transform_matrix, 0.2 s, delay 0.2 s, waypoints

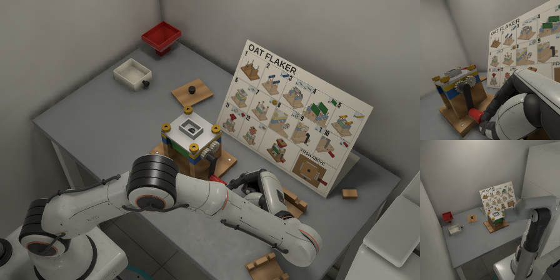R 502 -214 893, -22 83 -51, 90 38 23, 0, tips 20 46 177, 26 60 172, 9 62 97, -14 58 86, -30 57 78. Base. Camera -110 -724 2101, 45 43 -78, 67 -74 -2
matrix: -0.383 0.898 -0.217 0.502 0.410 0.376 0.831 -0.214 0.828 0.229 -0.512 0.893; gripper: 0.000; thumb: 0.020 0.046 0.177; index: 0.026 0.060 0.172; middle: 0.009 0.062 0.097; ring: -0.014 0.058 0.086; little: -0.030 0.057 0.078
base: 0.000 0.000 0.000

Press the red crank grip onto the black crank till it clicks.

matrix: -0.374 0.902 -0.216 0.502 0.409 0.369 0.834 -0.211 0.832 0.223 -0.507 0.893; thumb: 0.021 0.054 0.175; index: 0.025 0.075 0.178
base: 0.000 0.000 0.001
